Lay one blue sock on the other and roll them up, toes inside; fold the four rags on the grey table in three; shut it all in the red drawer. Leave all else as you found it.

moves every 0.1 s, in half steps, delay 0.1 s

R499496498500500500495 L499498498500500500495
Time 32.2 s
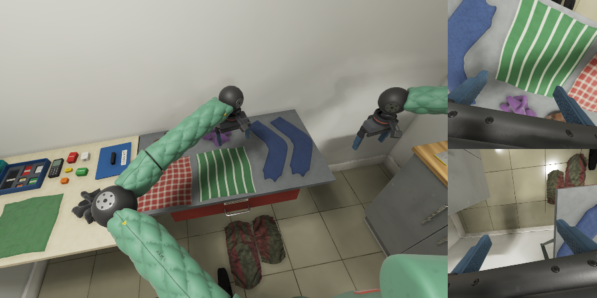C549 R635685408500600500404500471110e732591336 L500680418500600500404500472110e416643325

R499494498500508500500 L514502496500494500500
R498492501500522500489 L537508494500486500489
R498488501500530500500 L552512494500480500500
R499486503500532500495 L556514494500480500495
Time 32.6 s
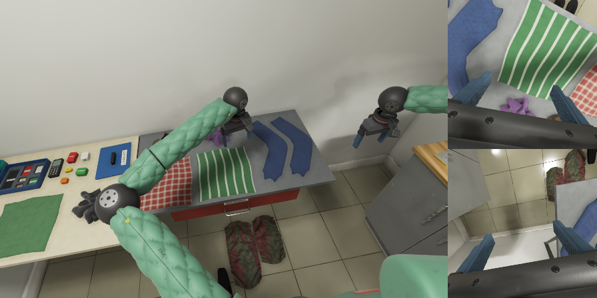C549 R635685409500600500402500482099e732590336 L505682418500600500406500465099e418643326

R498486504500532500500 L553516493502480499500
R497488502502532499494 L553516493502480499494
R497486502502534499500 L555516492500478500500
R498486504500532500495 L555514492500478500495
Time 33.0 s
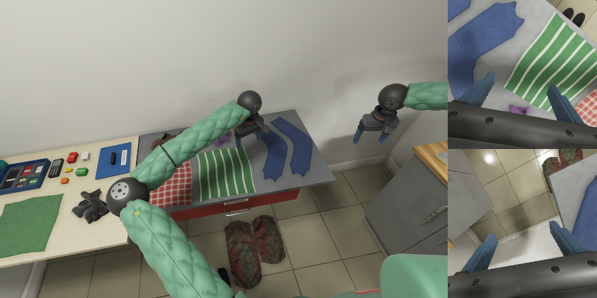C549 R635683410501600500400501507088e729585335 L517686417500600500413500450088e423644332

R499488503500532500500 L554514495500480500500e533502531
R499488503500532500495 L554514495500480500495
R497488502500532500500 L555514492502480499500
R497488502500532500494 L553514493502480499494
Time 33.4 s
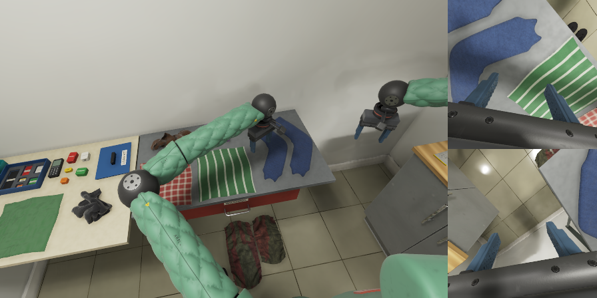C549 R635680411500600500405501531078e726581334 L530690416499600500422499437078e430644338

R497486502500532500500 L553514493500478500500
R499486503501532502495 L552512494500480500495
R499488503501532502500 L552514494502480499500
R497488502500530500494 L554514495502480499494
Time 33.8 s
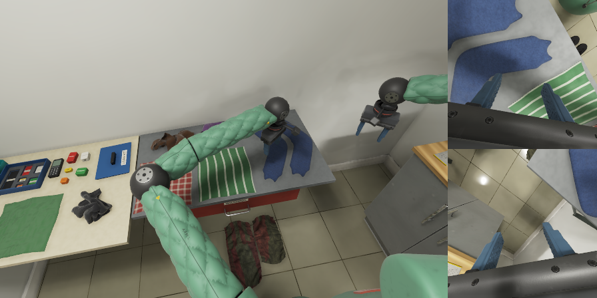C549 R635678412500600500416500554067e723577333 L542694415500600500433500426067e436645344

R497488502499532498500 L554514495499480498500
R498488504502532499495 L553514493499480498495
R498486504502532499500e486494512 L553514493500478500500
R498486501500532500494e501514519 L555514492500478500494
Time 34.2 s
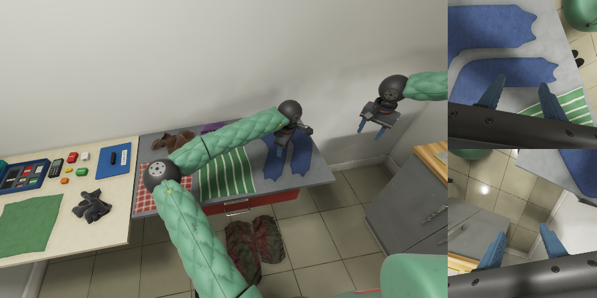C549 R634677414500600500431500573056e719572332 L554697414500600500446500416056e444646350

R498488501500530500500e501514519 L555514492502480499500
R498488504500532500495 L556514494502480499495
R497486502500532500500e487498513 L555514492500480500500e547506527
R497488502500532500500e502514518 L550514493500480500500
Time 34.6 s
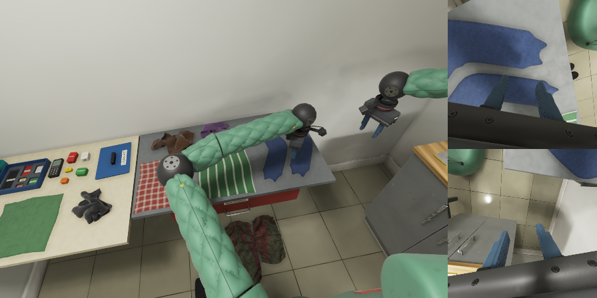C549 R634674415500600500451500587045e719572332 L567701413500600500460500408045e453647356

R498490501500524500500e506520520 L538510496502486499500
L516502499502494499500
L501498497
L496496498500500500500
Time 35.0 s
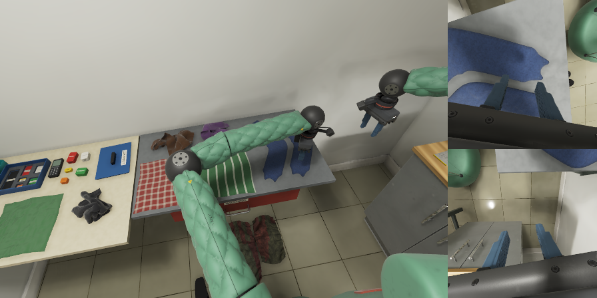C549 R634673415500600500463500593045e720574333 L573703413500600500468500405045e459647359

hold
hold
L499496496
R499494496
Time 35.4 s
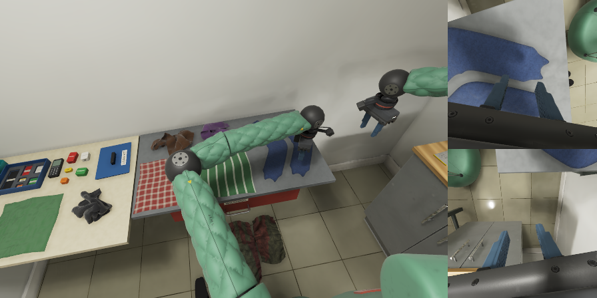C549 R634673415500600500463500593045e720574333 L573703413500600500468500405045e459647359

L498494497
hold
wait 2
R501498497 L501498497
R503496498 L503498498 B500502500
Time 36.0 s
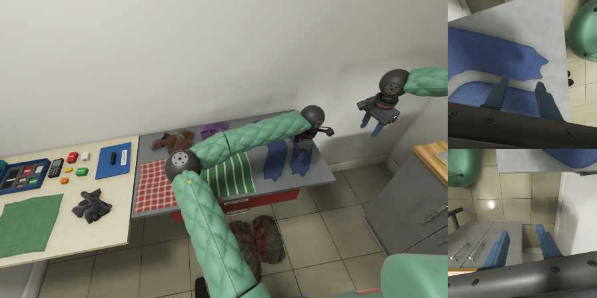C549 R634673415500600500463500593045e721574333 L573703413500600500468500405045e459647359

R506496498 L506496498 B500504500
R507496500 L507496500 B500505500
R510496501 L511496502 B500506500
R516496502 L517498503 B500508500
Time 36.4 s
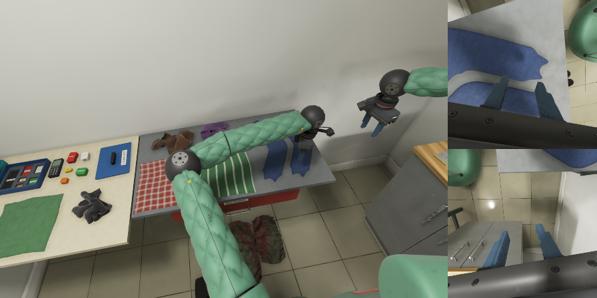C549 R634673415500600500463500593045e720575332 L573703413500600500468500405045e459647359

R519496504 L518498502 B500510500
R519496504 L519496504 B500511500
R521496503 L522496504 B500512500
R522496504 L522496504 B500513500
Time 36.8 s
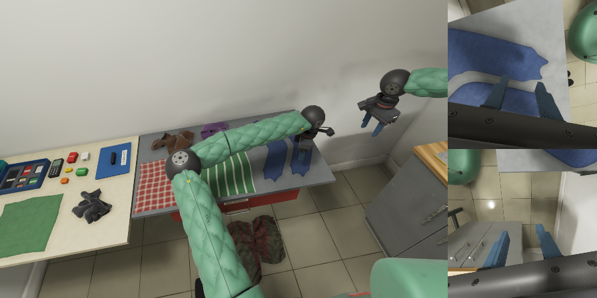C549 R634673415500600500463500593045e719577329 L574703413500600500468500405045e459647360

R526498507 L525498505 B500514500
R529496507 L529498507 B500515500
R528496506 L529496507 B500515500
R531496506 L531496506 B500516500
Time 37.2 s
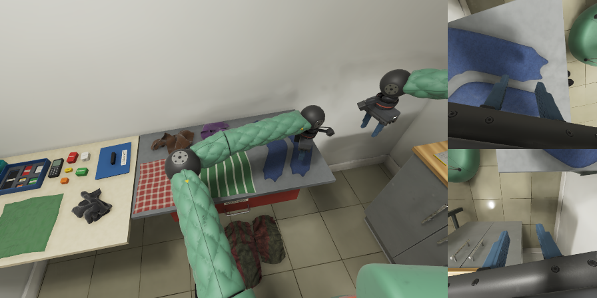C549 R634673415500600500463500593045e716579326 L573703413500600500468500405045e459647360

R529496504 L529496507 B500516500
R528496506 L531498506 B500516500
R531496506 L531498506 B500516500
R531496506 L529496507 B500516500
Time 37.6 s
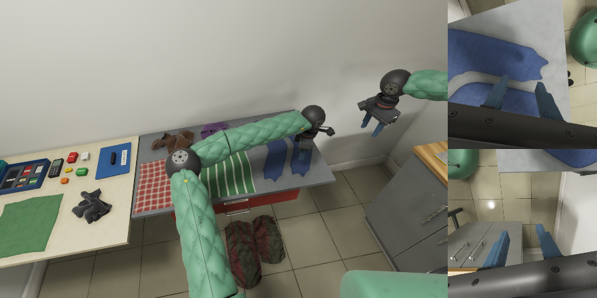C549 R634673415500600500463500593045e713582322 L574703413500600500468500405045e459647361

R529496507 L531496506 B500516500
R526498507 L528496506 B500515500
R525498505 L525498505 B500514501
R525496505 L523498506 B500513500
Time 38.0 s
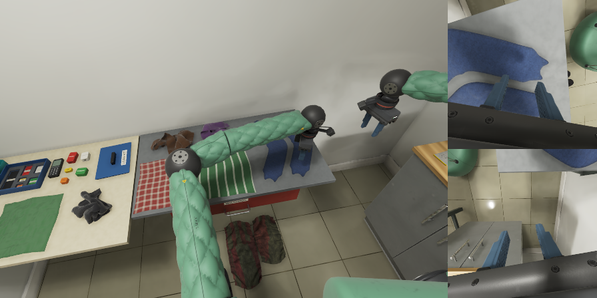C549 R634673415500600500463500593045e710585318 L574703413500600500468500405045e459647361

R522494504 L522496504 B500513500
R521496503 L521496503 B500511500
R517496501 L517496503 B500510500
R516498502 L514498503 B500509500
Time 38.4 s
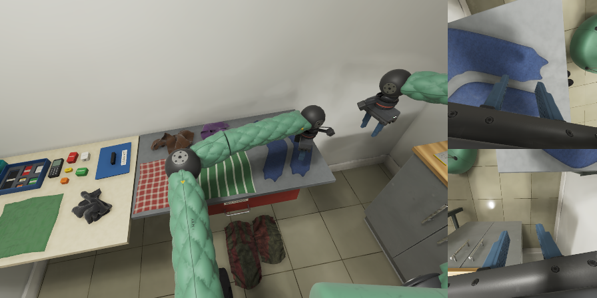C549 R634673415500600500463500593045e707587315 L574703413500600500468500405045e458647360

R511496502 L510496501 B500507500
R508496502 L510496501 B500505500
R504496499 L507496500 B500503500
R503496498
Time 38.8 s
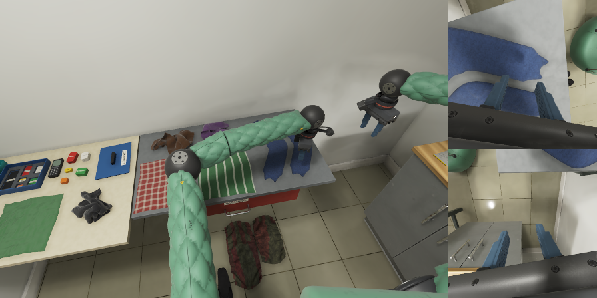C549 R634673415500600500463501593045e705588314 L573703413500600500468500405045e458647360

hold
hold
hold
hold
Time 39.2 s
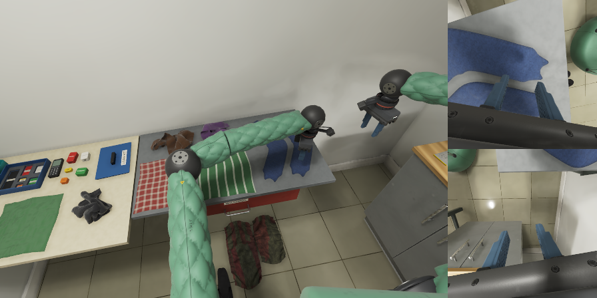C549 R634673415500600500463500593045e705588313 L574703413500600500468500405045e458647360

R501496497
R502496496
R505496497
R508496497500502500500
R511496495
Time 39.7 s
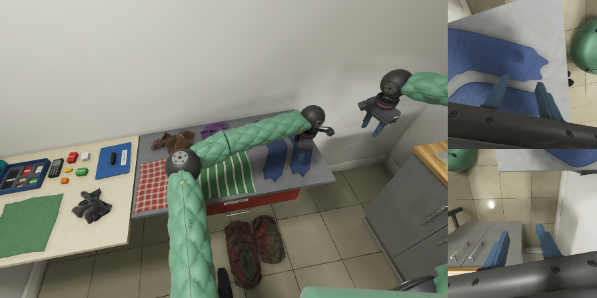C549 R635673415500600500463500593045e705588313 L574703413500600500468500405045e458647360

R514496496501502502500
R516496494501504502500
R520494494
R523494494502502499500
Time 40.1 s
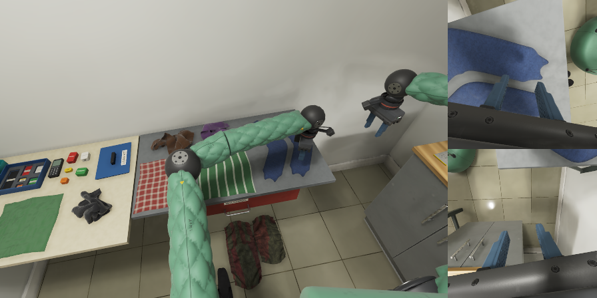C549 R638673415499600500465500594045e707590311 L574703413500600500468500405045e458647360

R524496493503504501500
R526496492501506502500
R529496493501504502500
R532498493501504502500
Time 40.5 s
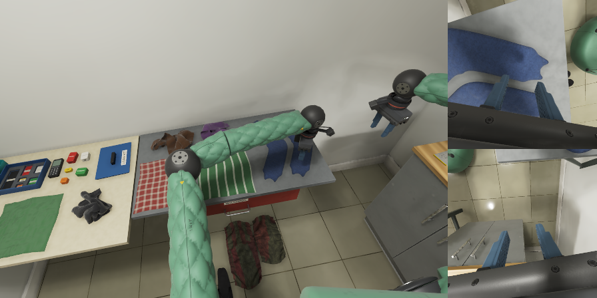C549 R644673414499600501468499595045e711593307 L574703413500600500468500405045e458647360

R532500491501506502500
R532500491
R532500491501504502500
R534502489501506502500
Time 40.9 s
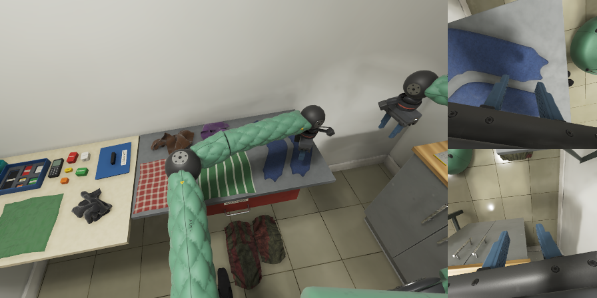C549 R651673413497600502471497596045e715597302 L574703413500600500468500405045e458647360

R534504489501506502500e518532495
R534506489499504503500e521538496
R534510489499504503500e521540496
R531510489499506503500e520540494
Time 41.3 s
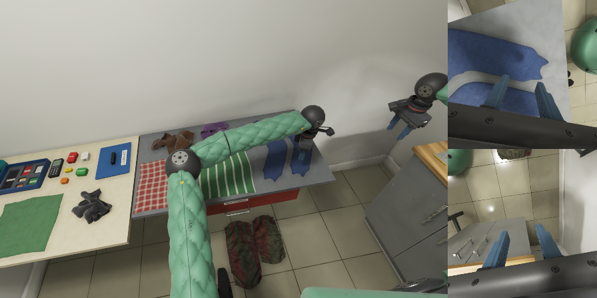C549 R659675411495600502475497597045e720603298 L574703413500600500468500405045e458647360

R528512488501506504500e521544496
R529514490501504504500e521546498
R528516491499502503500e520550501
R523518492499502503500e518552502
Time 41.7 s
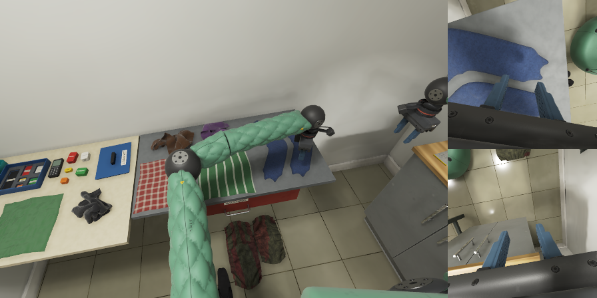C549 R666679409491600503479496598045e724610293 L574703413500600500468500405045e458647360

R519520492499504503500e519556504
R517522493498502504500e519560507
R514522493499502506500e517562508
R511524495e515562512
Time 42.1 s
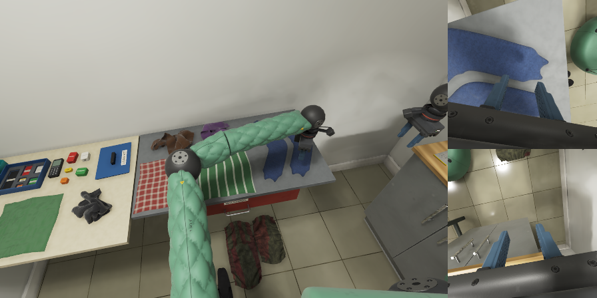C549 R671684408489599502481496598045e728620291 L574703413500600500468500405045e458647360

R506524498499500503500e514564514
R502526499498500504500e512566518
R498524501498498504500e511566519
R496524501498498504500e508566523
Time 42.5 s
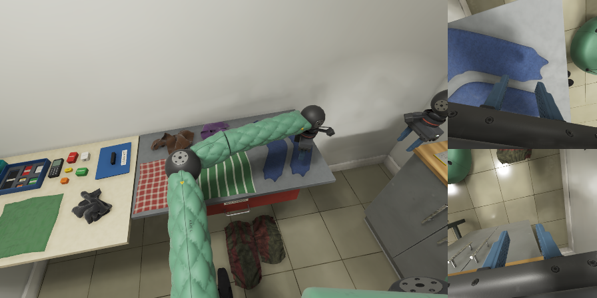C549 R673690408485599501482496598045e731630291 L574703413500600500468500405045e458648360

R492524503501498504500e505562526
R489524505499498503500e503558527
R484522508499496503500e501560533
R481520511499496503500e499558534
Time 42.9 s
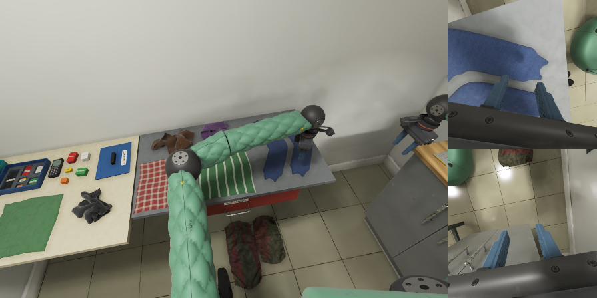C549 R672696409482598500480497598045e732641293 L574703413500600500468500405045e458647360

R479520512498494501500e497554536
R476518511498494501500e493548540
R474516512498494501500e493548540
R470512513500494500500e491542540
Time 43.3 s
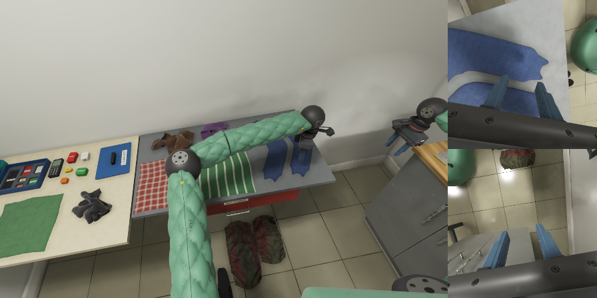C549 R667702412480598498477497597045e732650299 L574703413500600500468500405045e458648360

R468510514500494500500e488534544
R468510514500494500500e488532544
R467508515500492500500
R467504515502492499500
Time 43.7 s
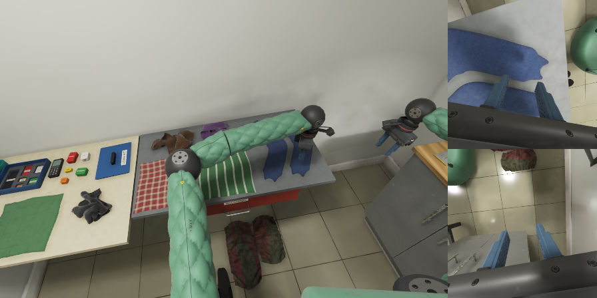C549 R661705416480598496472498596045e730657306 L574703413500600500468500405045e458647360

R463500517501492497500e483526547 Le514508503
R466498518501492497500e482520548 Le514508503
R464496519501492497500e481518547 Le514508503
R465496516502494496500e482516545
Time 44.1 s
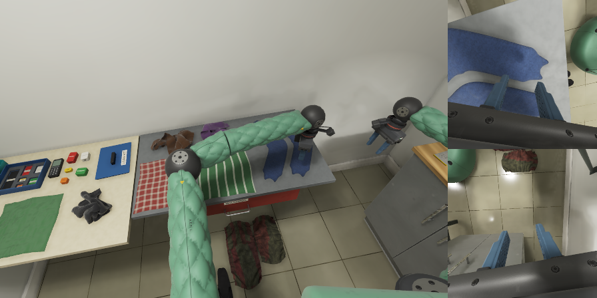C549 R653706420482598495466498594045e727661314 L574703413500600500468500405045e458647360

R465494516502494496500e481512544
R467492515502492496500e481508544
R468490514501492494500e481504544
R468486514501494494500e478500546
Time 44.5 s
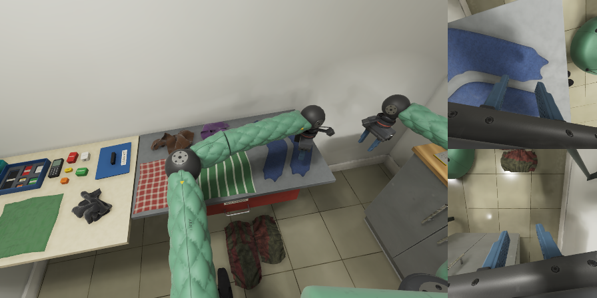C549 R646706424485599496461498592045e724663321 L574703413500600500468500405045e458647360

R471486514502494496500e479500540
R472486512502494496500e479498540
R473486511501494494500e481496537
R474484512503494493500e481494537
